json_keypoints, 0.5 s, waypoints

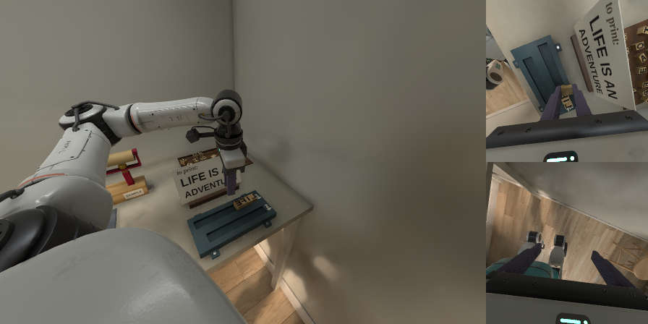R 272 -182 226, 0 0 -100, 0 -100 0, 128. L 372 366 103, 5 11 -99, 44 89 12, 27. Base. Head 45 34. Camera 132 63 456, 58 59 -56, 71 -70 0
{"right": {"points": [272.6, -182.1, 346.1, 272.5, -108.0, 226.1, 272.4, -256.0, 226.0]}, "left": {"points": [366.1, 353.2, 221.9, 382.4, 386.9, 105.5, 361.9, 345.2, 100.0]}, "base": [0.0, 0.0, 0.000], "head": [0.791, 0.590]}

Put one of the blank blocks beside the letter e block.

{"right": {"points": [272.8, -181.9, 346.0, 272.7, -107.9, 226.0, 272.6, -255.9, 226.0]}, "left": {"points": [356.8, 333.4, 182.8, 362.2, 357.6, 65.0, 357.6, 338.3, 62.5]}, "base": [0.3, 0.0, 0.000], "head": [0.789, 0.589]}
